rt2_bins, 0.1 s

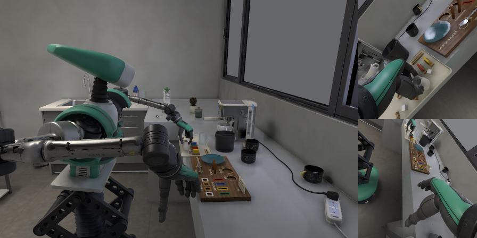R 330 -423 1041, 0 0 -100, 51 86 0, 96, tips 15 -12 123, 21 106 124, 4 106 125, -13 107 122, -28 104 102. L 439 376 908, 0 0 -100, -96 27 0, 14, tips 15 -25 124, 15 -64 125, 7 -44 71, -10 -40 63, -21 -39 57. Base. Camera 306 -933 1395, 6 97 -25, 100 -6 1

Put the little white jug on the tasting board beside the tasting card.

0 128 128 128 128 128 128 0 128 128 128 128 128 128 128 128 128 128 128 128 128 128 128 129 127 139 128 128 128 255 128 128 128 128 128 128 128 128 128 128 128 128 128 128 128 128 128 128
